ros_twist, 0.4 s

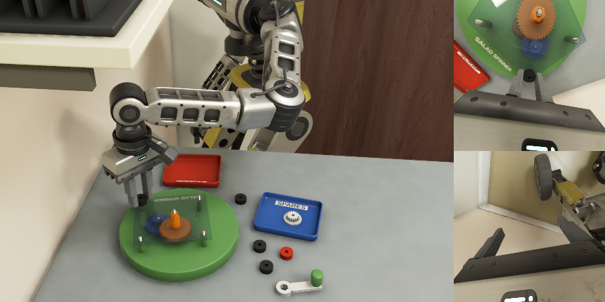R 42 -271 459, 0 0 -100, 0 100 0, 110. L 486 425 918, 0 0 -100, 96 30 0, 24. Base. Camera 660 1136 1532, -37 -73 -58, -89 45 0

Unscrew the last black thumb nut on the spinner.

right_twist: {linear: {x: 0.000, y: 0.000, z: 0.000}, angular: {x: 0.00, y: 0.00, z: 0.00}}
right_gripper: {position: 0.110}
left_twist: {linear: {x: -0.001, y: 0.000, z: 0.001}, angular: {x: 0.00, y: 0.00, z: 2.18}}
left_gripper: {position: 0.000}
cmd_vel: {linear: {x: 0.000, y: 0.000}, angular: {z: 0.000}}
